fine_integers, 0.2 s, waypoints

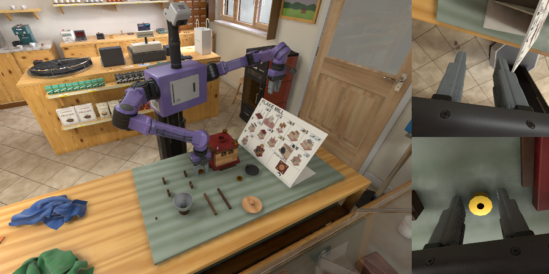R 486 -172 32, 0 0 -100, 26 97 0, 43. L 479 360 323, 0 0 -100, -16 -99 0, 36. Base. Camera 1103 -638 816, -63 51 -59, 63 77 -1
48621,-17203,3207,4134,31125,33,4257,47919,36041,32344,-31315,2493,24,3649,0,0,0

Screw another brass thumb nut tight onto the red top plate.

48627,-17195,3306,4137,31123,39,257,47927,36045,32338,-31316,2492,25,3649,1,-1,1
